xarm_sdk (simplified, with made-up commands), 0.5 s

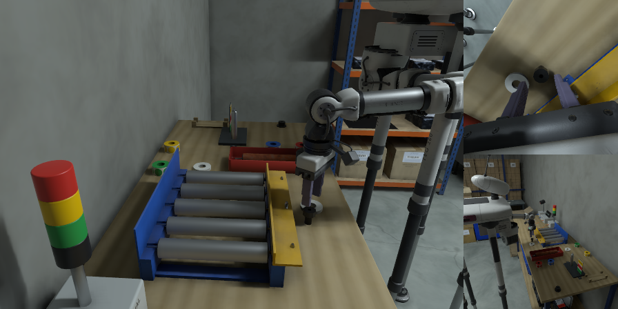R 540 352 80, 0 0 -100, 66 75 -1, 47. Base. Camera 773 1018 500, -5 -91 -42, -100 5 1
arm.set_servo_cartesian([540.4, 351.8, 80.3, -179.7, 0.0, 138.7])
arm.set_gripper_position(360)
base.move(0.0, 0.0, 0.0)

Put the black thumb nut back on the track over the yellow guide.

arm.set_servo_cartesian([540.4, 351.8, 69.5, -179.7, 0.0, 143.7])
base.move(-0.1, -0.1, 0.0)
